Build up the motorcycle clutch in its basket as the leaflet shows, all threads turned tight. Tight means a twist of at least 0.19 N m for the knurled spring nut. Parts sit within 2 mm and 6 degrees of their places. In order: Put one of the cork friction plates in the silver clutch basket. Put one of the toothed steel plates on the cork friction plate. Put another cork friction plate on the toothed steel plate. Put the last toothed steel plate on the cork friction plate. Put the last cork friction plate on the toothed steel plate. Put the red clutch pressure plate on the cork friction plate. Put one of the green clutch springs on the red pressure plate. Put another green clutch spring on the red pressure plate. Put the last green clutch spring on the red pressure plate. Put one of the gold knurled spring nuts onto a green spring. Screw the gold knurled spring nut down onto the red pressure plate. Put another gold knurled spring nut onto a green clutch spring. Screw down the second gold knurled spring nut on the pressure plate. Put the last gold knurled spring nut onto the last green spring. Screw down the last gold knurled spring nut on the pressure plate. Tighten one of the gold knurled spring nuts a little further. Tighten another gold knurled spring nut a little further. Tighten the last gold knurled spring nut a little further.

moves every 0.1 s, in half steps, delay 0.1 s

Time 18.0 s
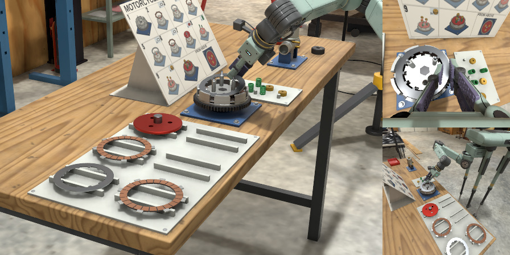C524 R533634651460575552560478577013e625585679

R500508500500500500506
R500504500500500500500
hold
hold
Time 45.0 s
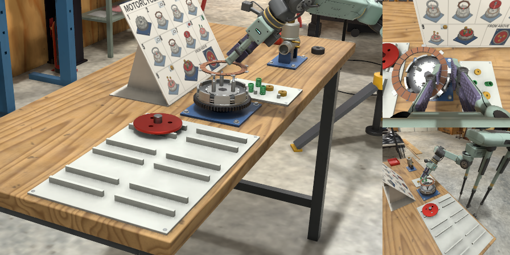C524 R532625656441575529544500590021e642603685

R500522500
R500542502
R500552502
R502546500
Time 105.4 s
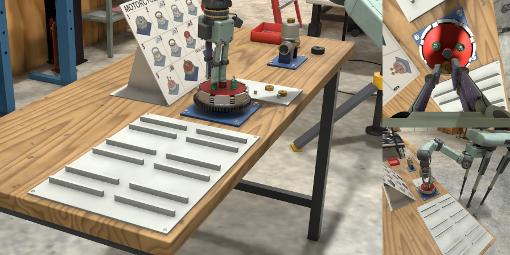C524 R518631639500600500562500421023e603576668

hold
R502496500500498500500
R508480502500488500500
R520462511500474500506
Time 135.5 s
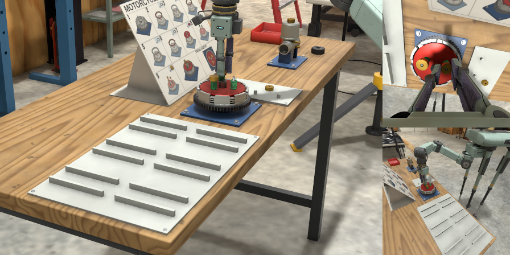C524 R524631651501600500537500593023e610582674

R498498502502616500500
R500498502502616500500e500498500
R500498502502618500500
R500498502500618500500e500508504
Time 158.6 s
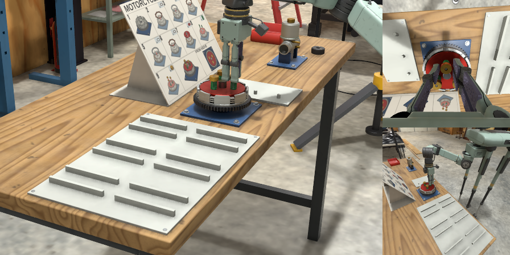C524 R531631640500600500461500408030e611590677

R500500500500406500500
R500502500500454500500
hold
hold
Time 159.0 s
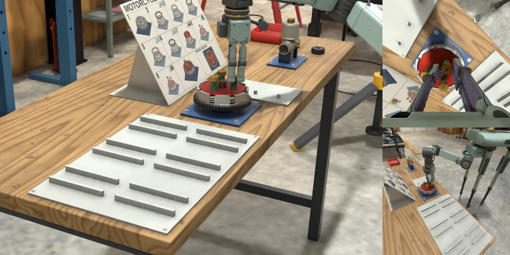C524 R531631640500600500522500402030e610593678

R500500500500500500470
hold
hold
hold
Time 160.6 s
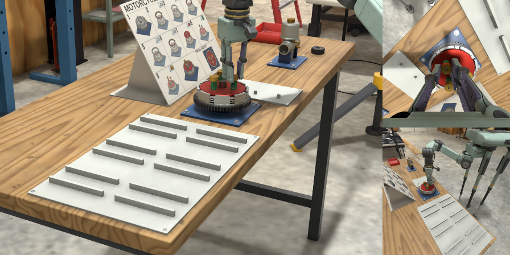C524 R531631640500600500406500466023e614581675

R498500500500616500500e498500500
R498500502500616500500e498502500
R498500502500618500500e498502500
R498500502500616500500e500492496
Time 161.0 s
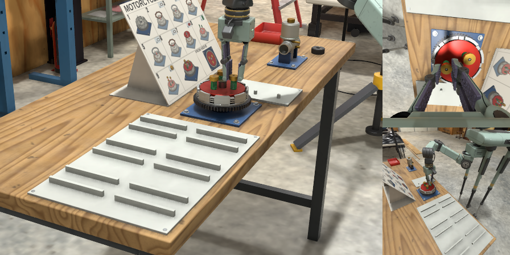C524 R531631640500600500411500546023e614581675

R498500502500618500500e496502500
R498500502500614500500e498500500
R498500502500616500500e496508502
R498500502500618500500e498496498
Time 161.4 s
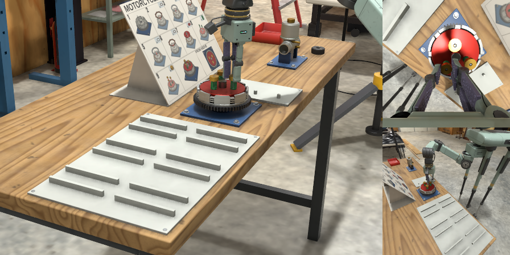C524 R531631640500600500473500596023e614581675

R498500502500618500500e496504500
R500500502500616500500e498498498
R500500502502614500500e496508502
R500500502502616500500e498502500
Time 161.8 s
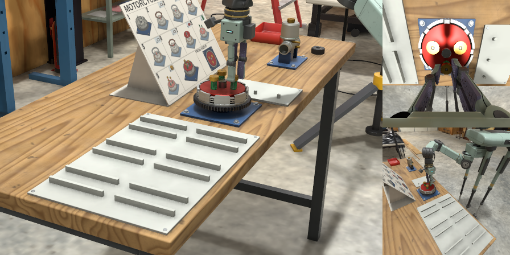C524 R531631640500600500553500585023e614581675

R500500502500616500500e496498498
R500500502500618500500e502498500
R500500502500618500500e498500500
R500500502500616500500e498506502
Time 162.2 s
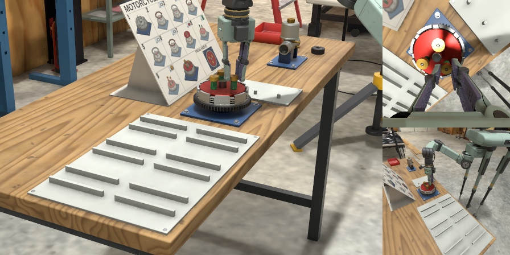C524 R531631640500600500598500518023e614581675

R500500502500616500500
R500500500500618500500
R500500500500594500500
R500500500500548500500
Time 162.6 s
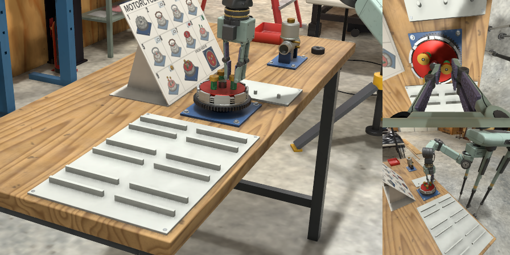C524 R531631640500600500580500440023e614578674

hold
hold
R500500500500500500510
R500500500500500500507
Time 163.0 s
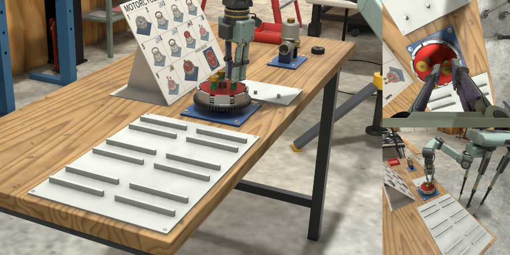C524 R531631640500600500565500424023e615576673

hold
hold
R500500500500492500500
R500500500500454500500e492522508
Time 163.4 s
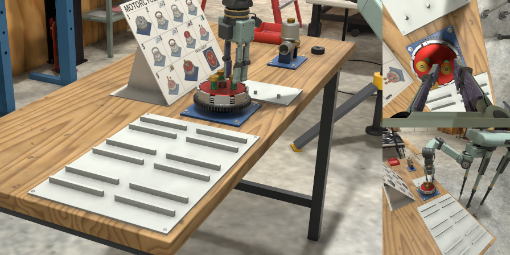C524 R531631640500600500565500424033e615576673

R500500500500412500500
R500500500500388500500
R500500500500382500500
R500500500500384500500
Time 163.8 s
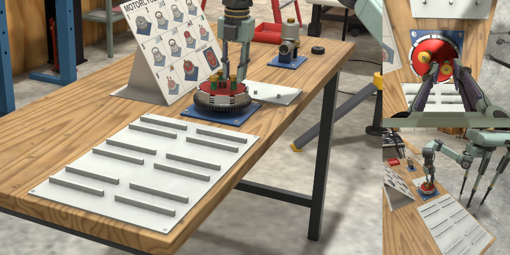C524 R531631640500600500594500467030e614581675

R500500500500382500500e486538509
R500500500500384500500
R500500500500382500500e492518504
R500500500502384500500e498502500
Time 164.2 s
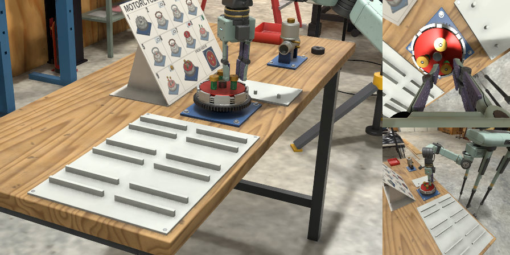C524 R531631640500600500588500547030e611589677

R500500500502384500500
R500500500500382500500e502498500
R500502500498384500500
R500500500500384500500e498502500
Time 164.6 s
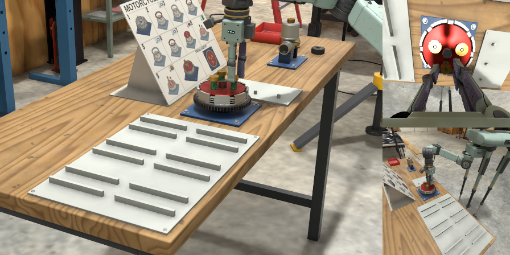C524 R531631640500600500525500597030e611590677

R500500500500384500500e500494498
R500500500500382500500
R500500500500382500500e502492498
R500500500500382500500
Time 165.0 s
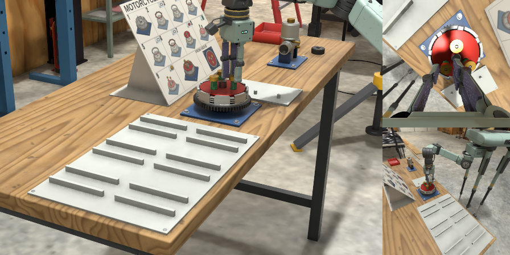C524 R531631640500600500446500584030e611590677

R500500500500390500500e496504500
R500500500500430500500
R500500500500470500500
hold
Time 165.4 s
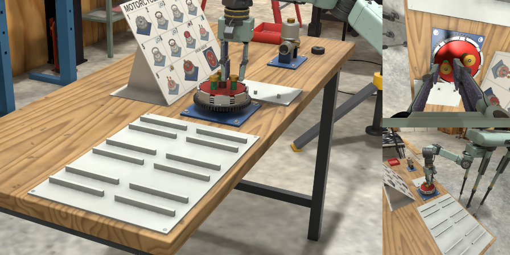C524 R531631640500600500404500528030e611591677

R500500500500500500470
hold
hold
hold
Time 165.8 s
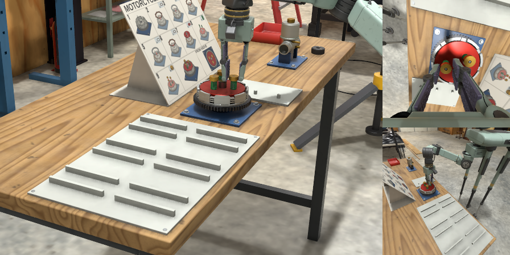C524 R531631640500600500403500526026e611591677

hold
hold
R498500500500508500500
R498500500500546500500
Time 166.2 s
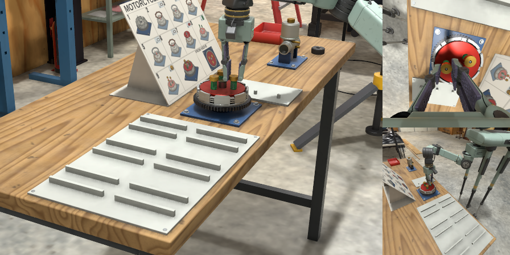C524 R531631640500600500403500526023e611591677

R498500500500590500500
R498500500500612500500
R498500500500618500500
R498500500500618500500
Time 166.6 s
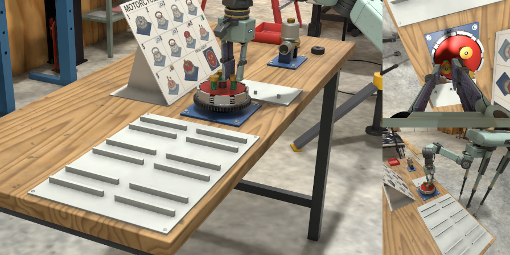C524 R531631640500600500428500570023e612587676

R498500502500618500500
R498500502500620500500e502490496
R498500502502618500500e500500500
R498500502502620500500e498502500
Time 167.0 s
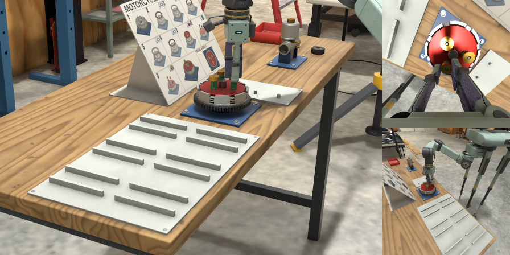C524 R531631640501600500502500600023e614581675

R498500502502618500500e500496498
R498500502502618500500e500504502
R498500502502618500500e500500500
R498500502502618500500e502494498
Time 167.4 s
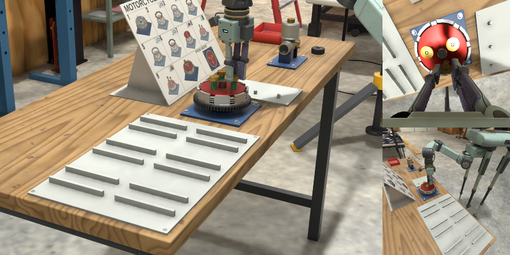C524 R531631640500600500576500565023e613581675

R500500502502620500500e500498500
R500500502502620500500
R500500502500618500500e500500500
R500500502500616500500e500502500
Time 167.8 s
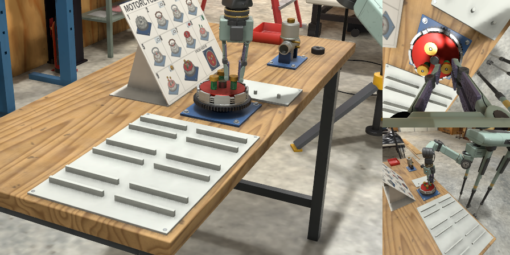C524 R531631640500600500599500487023e614580674

R500500502500610500500
R500500502500570500500
hold
hold
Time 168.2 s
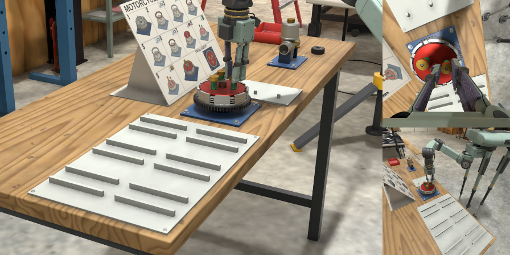C524 R531631640500600500567500426023e614578674

hold
R500500502502500500510
R500500502500500500507
R500500500500500500500
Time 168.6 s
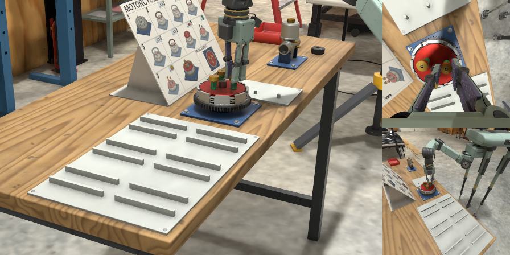C524 R531631640500600500566500425025e614578673

hold
R500500498500476500500
R500500500500432500500
R500500500500398500500
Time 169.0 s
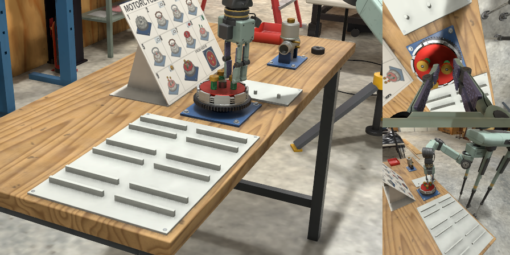C524 R531631640500600500570500428030e614578674

R500500500500384500500
R500502498500382498500e486542511
R500500500500384500500
R500500500500386500500
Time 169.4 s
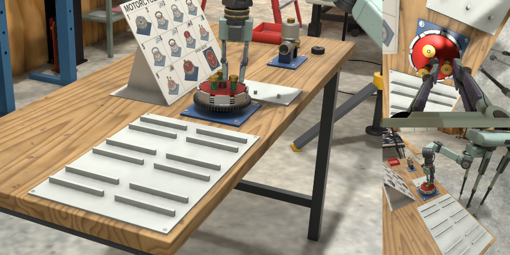C524 R531631640500600500600500497030e612586676

R500500500500386500500e496510502
R500500500500382500500e498502500
R500500500500384500500
R500500500500382500500e502498500
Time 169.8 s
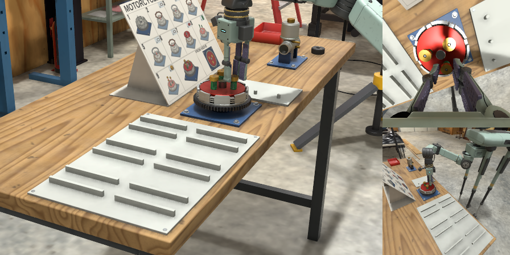C524 R531631640500600500570500571030e611589677

R500500500500382500500
R500500500500382500500e502498500
R500500500500384500500e502496500
R500500500500382500500
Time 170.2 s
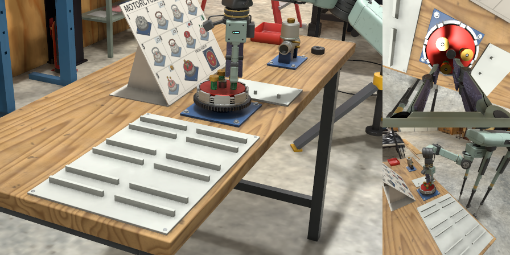C524 R531631640500600500495500600030e611590677

R500500500500384500500e502498500
R500502500498382500500e502500500
R500500500500386500500
R500498500500384500500e500498500
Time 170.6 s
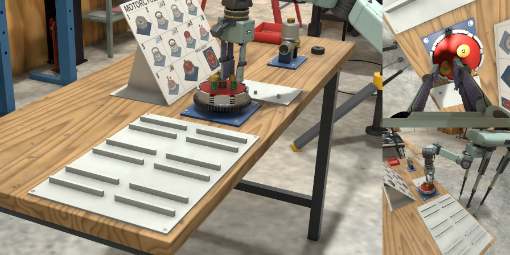C524 R531632640500600500423500564030e611590677

R500500500500386500500
R500500500500382500500e504490498
R500502500500384500500e502494498
R500500500500386500500
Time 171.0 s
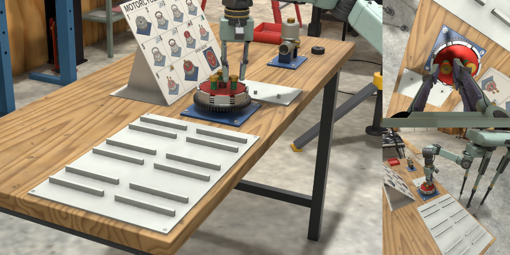C524 R531631640500600500401500486030e611590677

R500498500500384500500e500498500
R500500500500386500500
R500500500500384500500e502498500
R500502500500382498500e500496498
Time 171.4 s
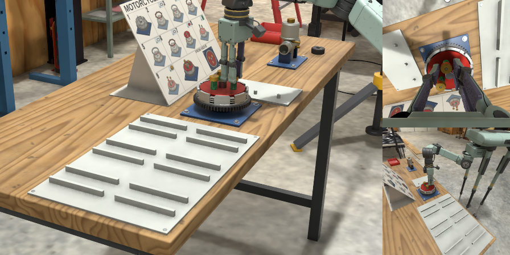C524 R531631640500600500442500418030e611590677

R500500500500384498500
R500498500500408500470
R500500500500452500500
R500502500500486500500
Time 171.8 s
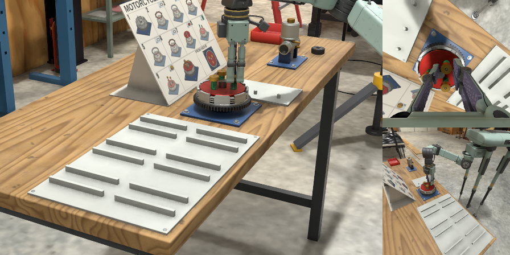C524 R531631640500600500516500401030e610592677

R500500500
hold
hold
R498500500500526500500
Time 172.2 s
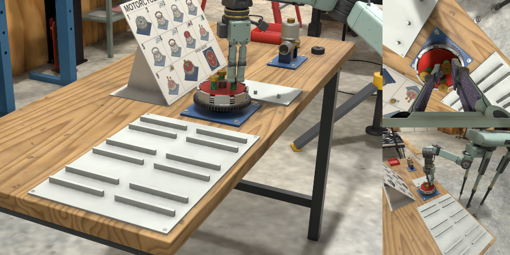C524 R531631640500600500522500403023e610592677

R496500502500570500500
R494500502500602500500
R494500504502616500500e510460490
R494500506502618502500
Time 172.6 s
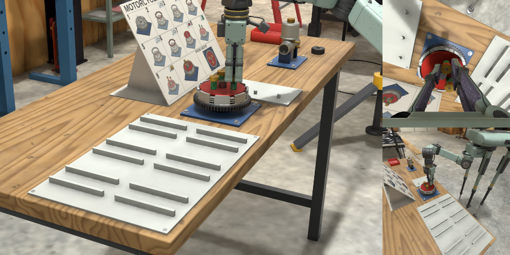C524 R531631640501600500481500402023e611589677

R494500508502618502500
R496500508502620502500
R498500508502620502500e508486496
R498500508504620500500e506490498
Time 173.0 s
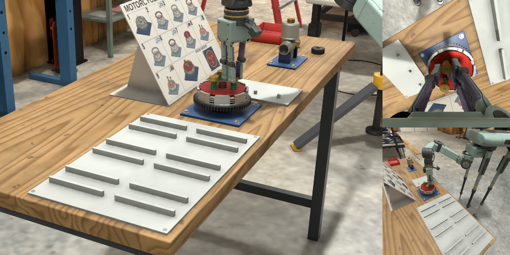C524 R531631640501600499416500446023e613582675

R500500508502618500500e502498500
R502500508502620500500e506494500
R502500508502618500500e506506504
R504500506502620500500e504498500
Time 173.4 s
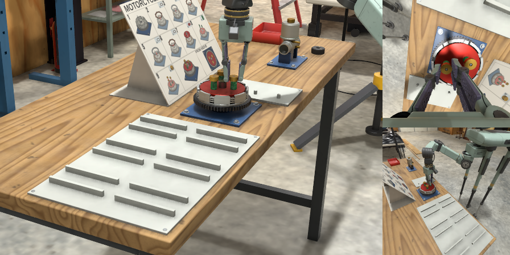C524 R531632640500600499403500525023e614581675

R506500504502622498500e504494498
R506500504502624498500e502496498
R506500502502622498500e500500500
R506500502502618498500e502502502
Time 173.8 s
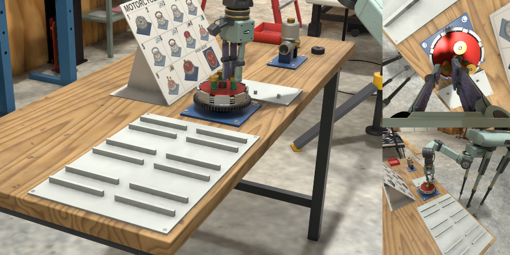C524 R531632640499600499454500589023e614581675

R508500500500622498500e500500500
R508500498500620498500e498502500
R504500496500620498500e498490496
R504500496500620496500e494498498
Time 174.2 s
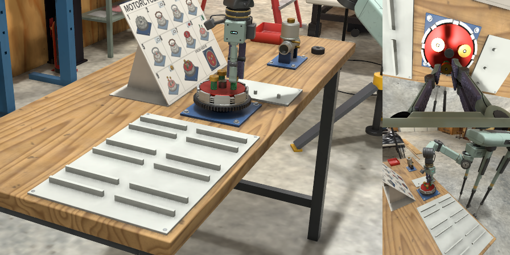C524 R531632640499600500534500594023e614582675

R504500494498620498500e496496496
R500500496498620498500e494506500
R500500494498620498500e496496498
R500500494500622498500e494502500
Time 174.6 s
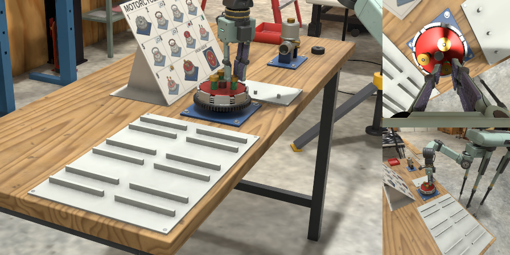C524 R531632640499600500592500539024e614581675

R498500496500620500500e496498498
R498500494498620500500
R498500498498620500500
R498500500498594502500
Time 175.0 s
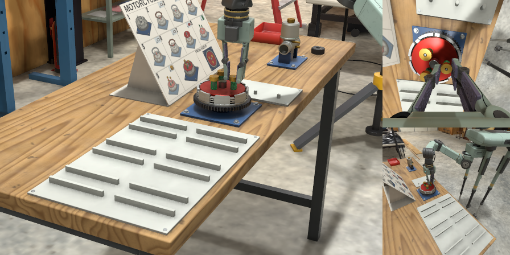C524 R531632640500600501590500457024e613579674

R498500498500552500500
hold
hold
R498500498498500502510
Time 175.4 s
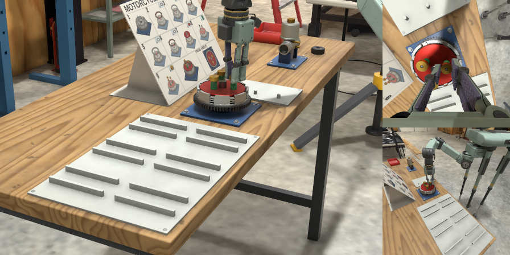C524 R531632640501600501565500424023e614575672

R498500498498500502507
R498500500
hold
R500500500500492500500
